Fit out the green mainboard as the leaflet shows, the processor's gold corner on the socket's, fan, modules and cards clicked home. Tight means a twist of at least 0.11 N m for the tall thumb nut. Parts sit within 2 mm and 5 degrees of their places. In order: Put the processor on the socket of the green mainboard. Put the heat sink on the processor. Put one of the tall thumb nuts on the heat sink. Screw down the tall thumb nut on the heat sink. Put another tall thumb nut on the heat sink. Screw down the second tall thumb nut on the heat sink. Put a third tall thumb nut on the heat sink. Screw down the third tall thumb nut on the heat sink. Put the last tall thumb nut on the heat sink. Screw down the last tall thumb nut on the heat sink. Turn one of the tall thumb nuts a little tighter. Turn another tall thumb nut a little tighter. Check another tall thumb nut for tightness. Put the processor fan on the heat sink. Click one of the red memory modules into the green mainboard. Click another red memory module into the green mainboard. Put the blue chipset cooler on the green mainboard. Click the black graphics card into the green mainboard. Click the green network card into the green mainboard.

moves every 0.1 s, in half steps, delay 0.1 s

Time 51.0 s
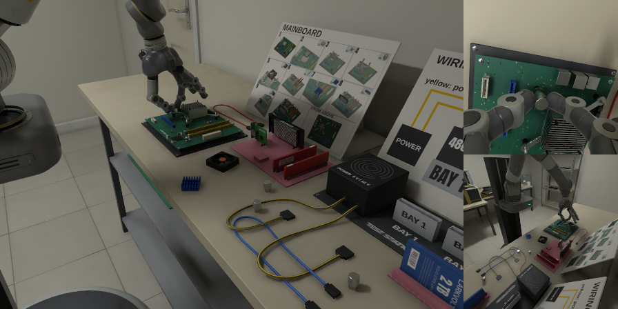C528 R452594504514599510579483558011t500481676i530603673m500516677r470600674e445464420

R501500502500516500500t500499500i500503498m500501500r500502499
R501500502500468500500t500498500m500502500
R502500499500428500500t500497500m500503500
R501500497500414500500t500497500m500504500e541524454
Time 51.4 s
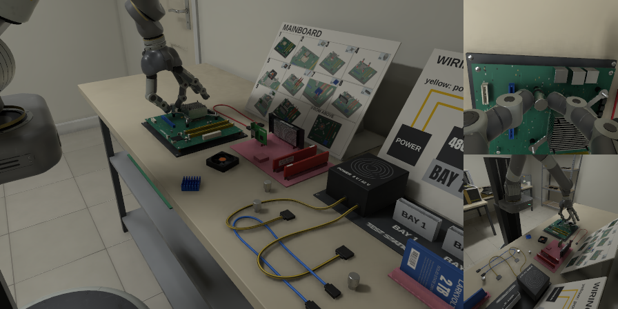C528 R452594505513599510578483561015t500479676i530605672m500517678r470601673e443463422

R503500497500416500500t500497500m500502500
R504500499500418500500i500505497m500501500r500506497e543532459
R502500499501420502500i500512492m500501500r500514491
R502502499501422502500i500512491r500516489
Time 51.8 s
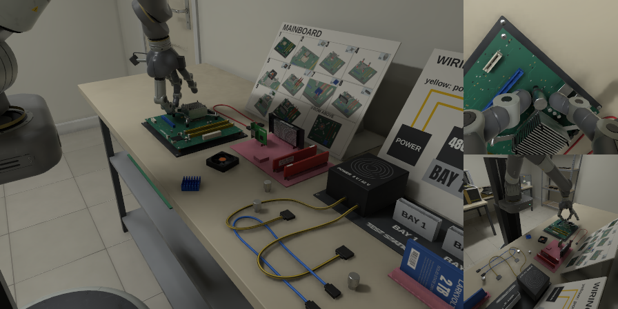C528 R452593505505599516524483596021t500476676i530608670m500520678r470604672e452468413

R502502499500422500500t500505500i500515488m500497501r500518486
R503500501500422500500m500496501e536540481
R503500501500424500500t500506500m500495500
R503500501500432500500t500502499i500504496m500497499r500503498e534546488
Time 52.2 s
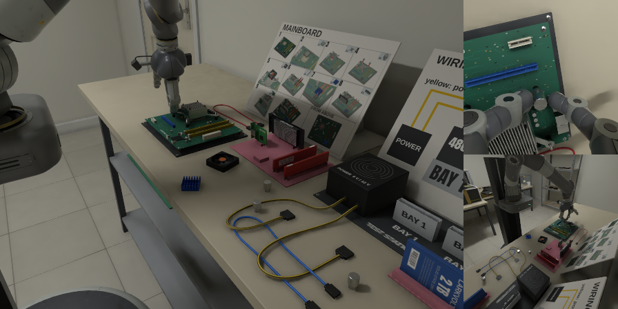C528 R452594505494599516465483592016t500479676i530622659m500518679r470623658e460477407

R501500502500458500500t500504498i500499501m500494497r500498502
R500500500500496500500t500506497i500493506m500491496r500493506
R498500501500538500500i500491507e482472509
R497500499500568500500t500506498i500490508m500491497r500492506
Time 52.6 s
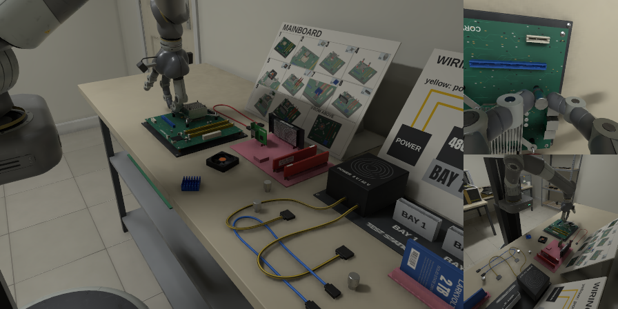C528 R453594505491598515449483584012t500481675i530620661m500516677r470620660e464483406

R497498499500578500500i500492506r500492506
R498498501500578500500t500506498i500492505r500492506e466462517
R498498501500578500500i500495503r500492505
R498500501500578500500i500496503r500492505
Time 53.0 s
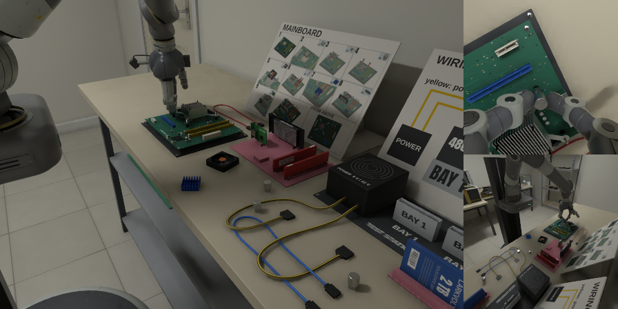C528 R453594505501599517505483598011t500481675i530609670m500515677r470612667e457473409

R496500501500580500500i500494504r500492505e430442553
R498498501500580500500i500495503r500492505e421440558
R496498501500582500500i500499500r500492505
R498498501500586500500i500501499r500493503
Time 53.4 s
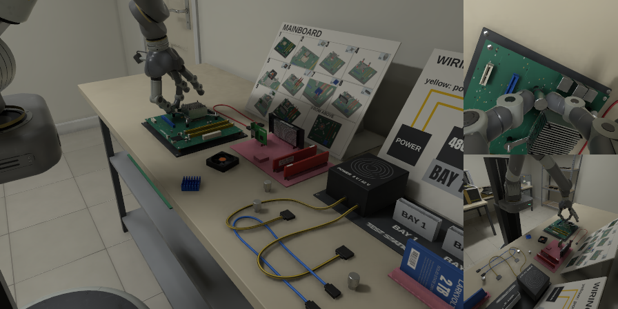C528 R452594505511599513562483577011t500481675i530603673m500515678r470602673e444462419

R499498503499572498500t500504499i500501500m500495498r500498501
R499498503499538498500t500501500i500499501m500499500r500504498
R500498500502494499500t500499500m500501500e506502494
R502500499500450500500t500497500m500503500r500504498e524508472
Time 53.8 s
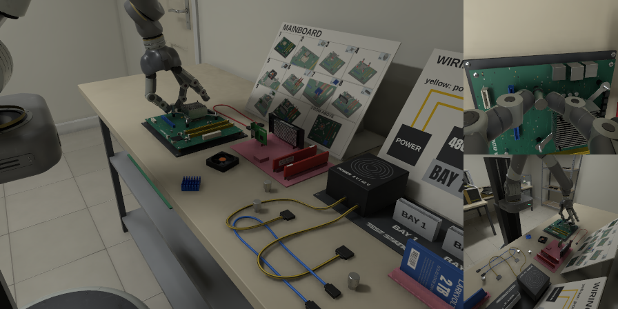C528 R452594505515599507587483546013t500480676i530605672m500516678r470600674e436459427

R502500499500422500500t500496500m500503500
R501502497500414500500
R501500497500416500500i500503498m500502500e551532454
R502500499501420502500t500500499i500515490m500502500r500509494
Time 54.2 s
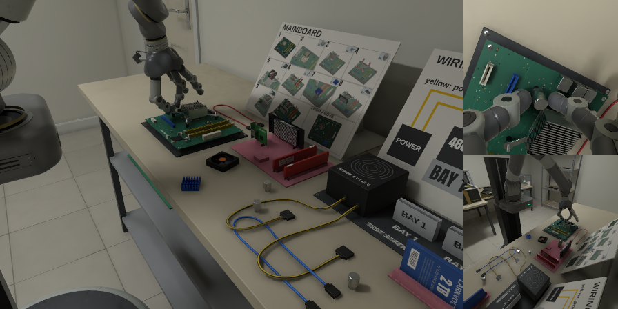C528 R452594505509599515547483586019t500476676i530599676m500519678r470603673e442461420

R504500499501422502500t500500499i500514491m500502500r500515490
R502500499500422500500t500501500i500519486m500502500r500516489
R502502499500422500500t500504500i500518486m500495500r500515488e546544475
R504502501498422501500i500514488m500495500
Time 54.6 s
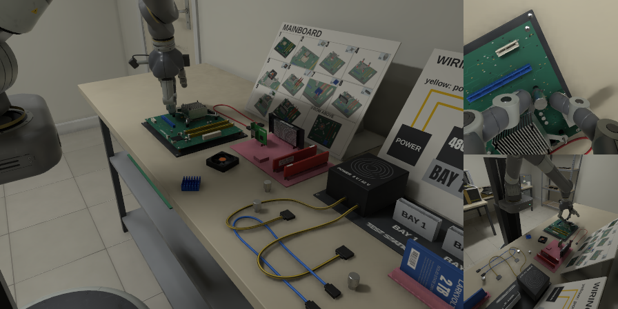C528 R452593505499599517489483598021t500477675i530612667m500521678r470617663e453469411

R503500501500422500500t500504500
R499500503500442500500t500504500m500499500
R500500500500472500500t500501499i500504497m500496498r500500501
R500500500500512500500t500504499i500501499m500492497r500497503e497498499
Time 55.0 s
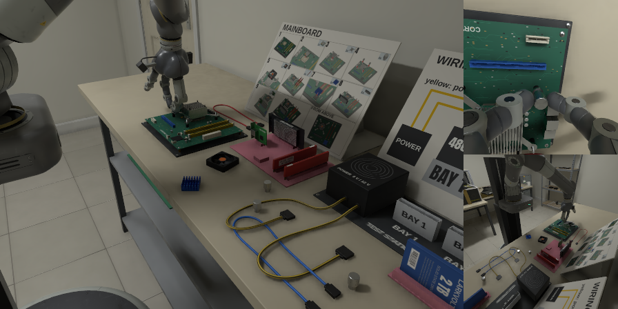C528 R453594505490599514444483581013t500480676i530619662m500517678r470624657e461478408

R500500500500554500500t500505498i500496503m500490496r500493506
R497500499500574500500t500506498i500492506r500493506
R497500499500578500500i500492506m500491497r500492506e464460517
R498498501500578500500i500492506r500492506
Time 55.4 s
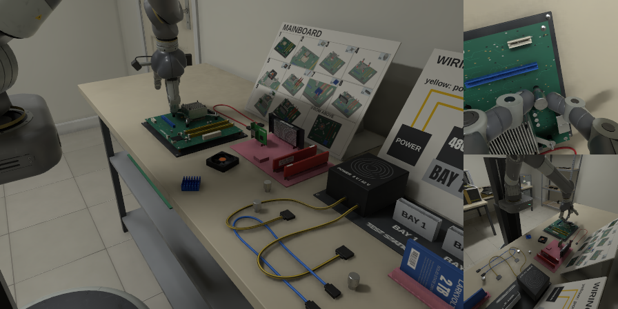C528 R453594505497599517481483597011t500480675i530616664m500515677r470619662e457473409

R497500499500578500500i500492505r500492506e447454536
R496500499500580500500i500492505r500492505e423442553
R498498501500582500500i500492505r500492505
R498498501500584500500i500492505r500492505
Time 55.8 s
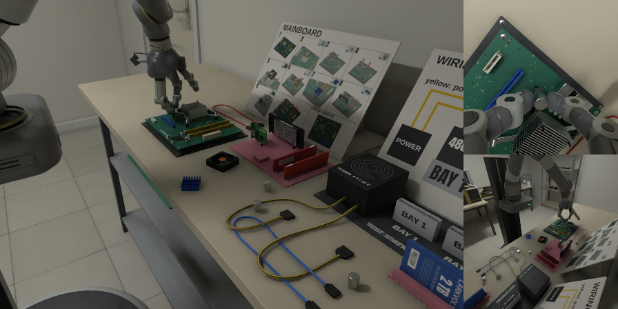C528 R452594505507599515541483590011t500480675i530607670m500515678r470609669e445463418

R498500501500586500500i500493504r500492505
R499500503500584500500t500505498i500497501m500493497r500494503
R499498503499556498500t500502499i500502499m500497499r500500499
Rt500499500i500505497m500501500r500505497
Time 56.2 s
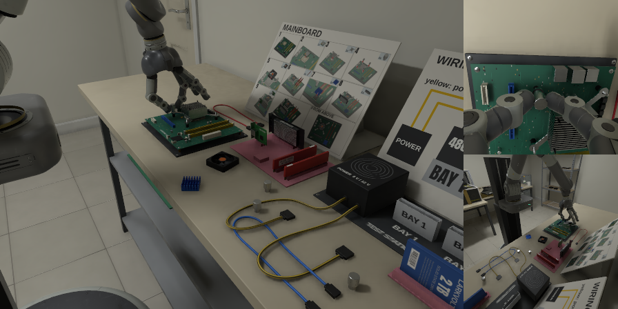C528 R452594505515599508586483548011t500480675i530599674m500515678r470600674e434458427

R500500500500472500500t500498500i500504498m500502500
R500500500500430500500t500497500m500503500
R501500497500414500500t500497500m500503500
R501500497501414502500e545520454
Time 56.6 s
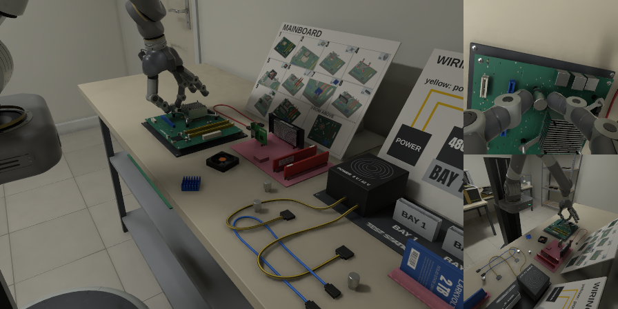C528 R452593505512599512567483572016t500478675i530604672m500518678r470606671e435458426

R503502497501416502500t500499500i500507496m500503500r500506496e559532451
R504500499500418500500i500513491r500512492e562538452
R502500499500420500500i500514490m500502500r500514490
R503500501501420502500t500504500i500515488m500496500r500514489
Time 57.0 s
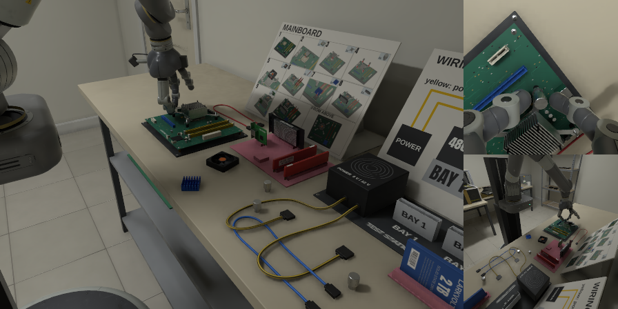C528 R452593505502599517509483598021t500476675i530612667m500521678r470614666e446464416

R503500501501420502500
R504502501500420500500
R503502501500434500500t500504500m500497500
R500500500500464500500t500501500i500499500m500497499r500500501e521522494
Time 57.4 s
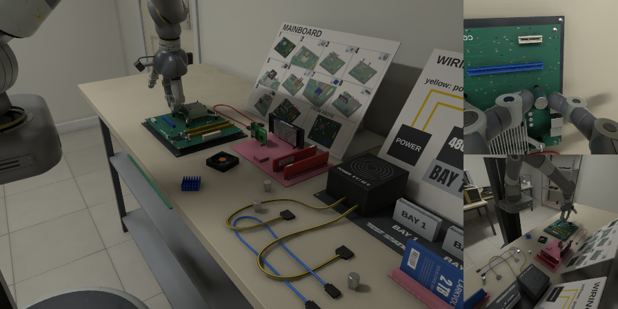C528 R453594505492598515451483585014t500479676i530624657m500517678r470624657e457473410

R500500500500504500500t500504498i500495505m500493497r500494505
R497500499500546500500t500505498i500493506m500491496r500493506
R496500499500572500500i500492506r500490508
R497498499500580500500t500506498i500492506m500491497r500493505
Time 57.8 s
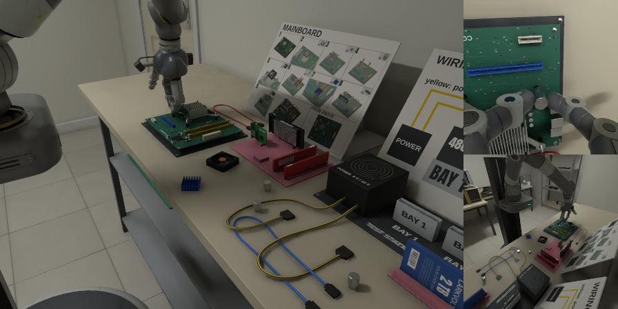C528 R453594505494599516464483592012t500481675i530619661m500516677r470616664e457473410

R497498499500582500500i500492506r500495503
R496500499500582500500i500492505r500498501e435452543
R496498501500582500500i500492505r500501499
R496498501500582500500i500492505r500503498
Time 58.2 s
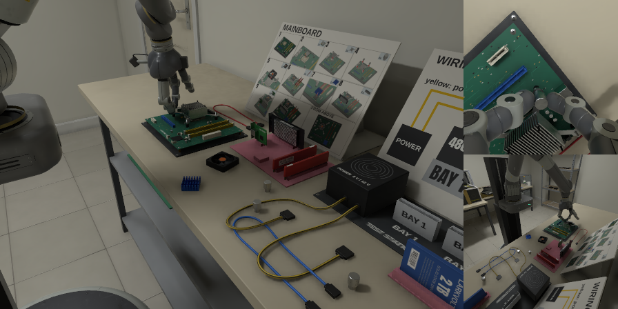C528 R452594504505599516526483595011t500481675i530609669m500515677r470604673e445463417

R496498501500584500500i500492505
R497498503500586500500i500492505
R497498503500582500500
R499498503499552498500e481496524
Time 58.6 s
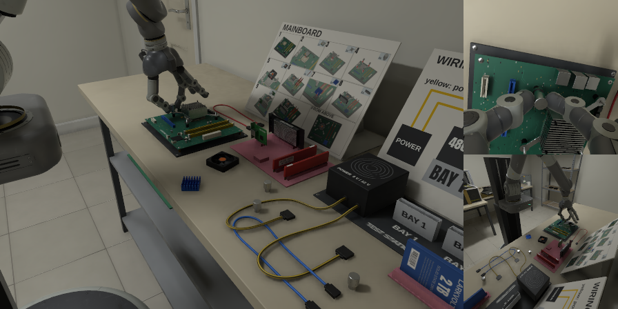C528 R452594505513599510579483559011t500481675i530600674m500515677r470604673e434457426

R499500503499518498500
hold
hold
R501498502500502500500t500505499m500493498r500503498
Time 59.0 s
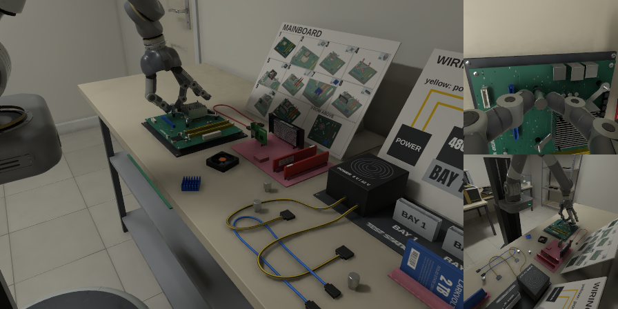C528 R452594505515599507587483546011t500481675i530598675m500515677r470604673e431457429

R500498500500498500500t500502499m500497499r500501499
R500500500500466500500t500499500m500501500r500501500
R500500500500430500500t500498500m500502500
R502500499500416500500t500497500m500503500r500502499
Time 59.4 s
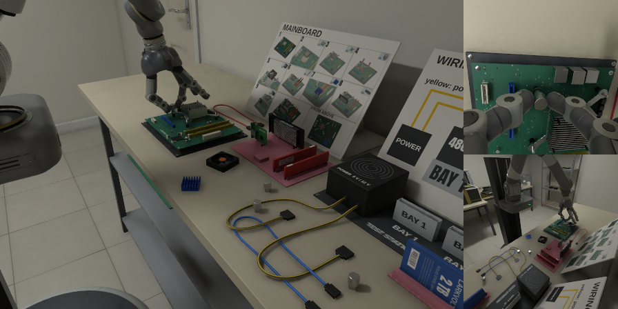C528 R452594505514599510577483561014t500479676i530598675m500517678r470603674e432457428

R503500497501414502500e548520455
R503500497501416502500i500502499m500503500r500501500
R504500499500418500500i500509495r500506496e562538454
R502500499500418500500t500499500i500515491m500502500r500513491
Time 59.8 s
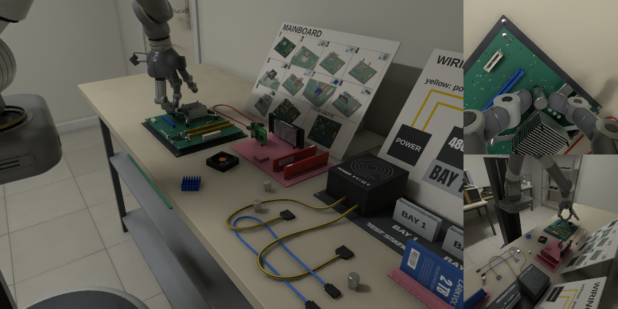C528 R452593504505599516523483596019t500477676i530599675m500519678r470605672e441460419

R504502499501420502500t500504500i500524483m500496500r500520485
R503502501500420500500
R501500502500420500500i500512490e547546483
R501500502500438500500t500501500m500499500
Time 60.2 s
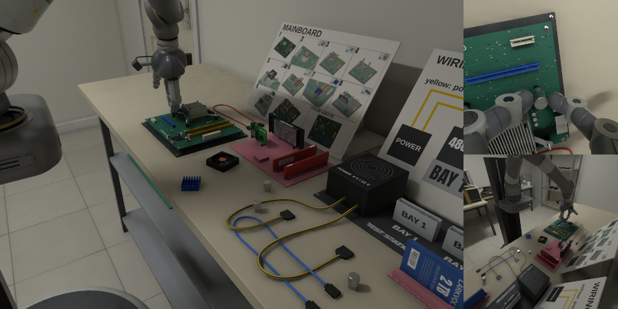C528 R453594505494599516462483591014t500479676i530622659m500517678r470621661e453470412

R502500499500468500500t500503499i500500499m500496498r500502498
R500500500498508501500t500505498i500493506m500492497r500497503
R498502501498550501500m500491496r500492506
R497500499500574500500t500506498i500492506m500491497r500491507
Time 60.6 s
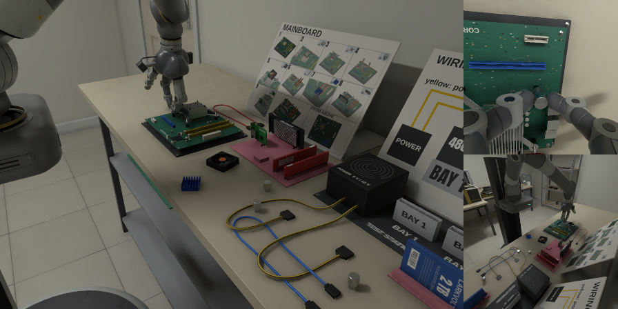C528 R453594505492599515452483586012t500480675i530621660m500516677r470620661e458474410

R497498499500582500500i500492506r500492506e456458518
R497500499500582500500t500506498i500492506r500492505e440452534
R496500499500580500500i500492505r500492505
R496498501499582498500i500492505r500492505
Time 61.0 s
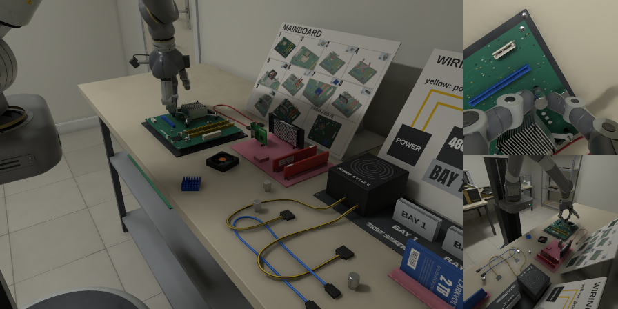C528 R453594505502599516512483598011t500481675i530612667m500515677r470609669e447464416

R498500501500584500500i500492505r500492505
R498500501502584499500i500492505r500493504
R496498501501586497500i500492504
R497498503500582500500t500504499i500496502m500494498r500499500
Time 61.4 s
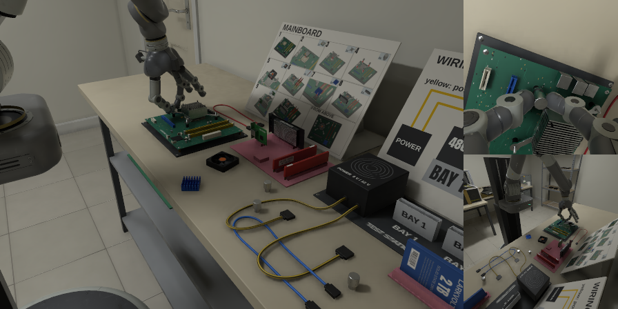C528 R452594504512599512569483570011t500481675i530602673m500515677r470601674e434457425

R499500503500552500500t500501499i500502499m500498499r500502499
R500500500500514500500t500499500i500506497m500501500
R500500500500466500500t500498500m500502500
R502500499500428500500t500497500m500503500e531508468
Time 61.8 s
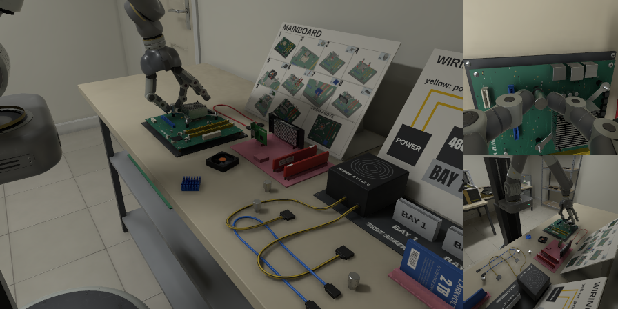C528 R452594505515599508586483549014t500480675i530603673m500517678r470602673e429456430

R503500497500416500500t500497500
R503500497500414500500
R502500499500416500500t500499500i500507496m500502500r500508495e553524458
R502500499500418500500i500513491m500502500r500514491e563536456
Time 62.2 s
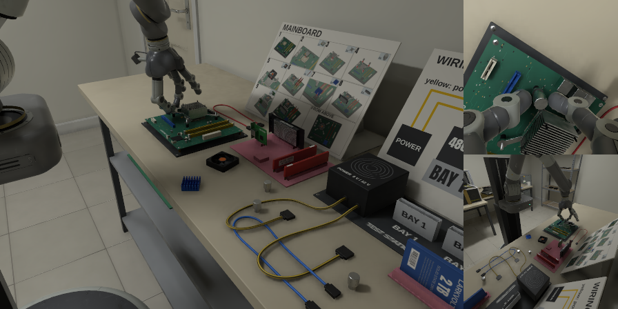C528 R452593505507599515538483591019t500477676i530604672m500519678r470602673e437458422

R504502499500418500500i500514490m500502500r500515490
R503502501501418502500t500504500i500515488m500496500r500516487e559544464
R501500502501420502500
R503500501500420500500t500504500
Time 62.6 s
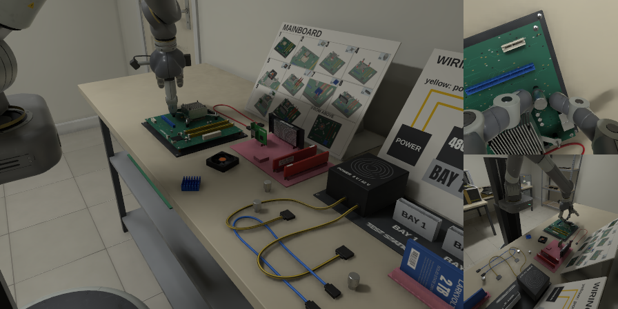C528 R452594505496598517477483596018t500478676i530621660m500519678r470620661e450467414

R503500501500436500500t500501500m500501500
R500500500500468500500t500502499i500499501m500497498r500500501
R500500500500510500500t500504498i500493506m500492497r500496504e500500500
R497500499498550501500t500505498m500490497r500493506e479480507
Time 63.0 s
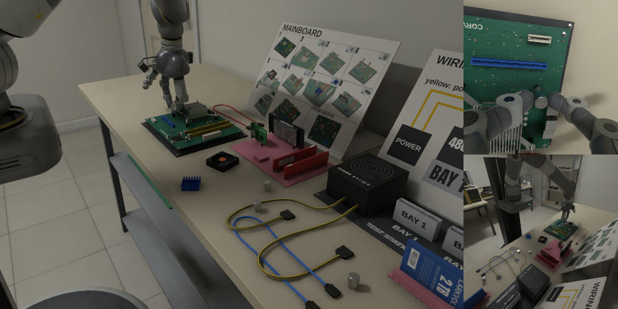C528 R453593505491598515444483581014t500480676i530624658m500517677r470624657e457473411

R497500499500574500500t500505498i500492506r500493506
R497500499500582500500t500505498i500492506r500492506
R497500499500582500500t500506498i500492506r500492506e436448540
R497500499500580500500i500492505r500492506
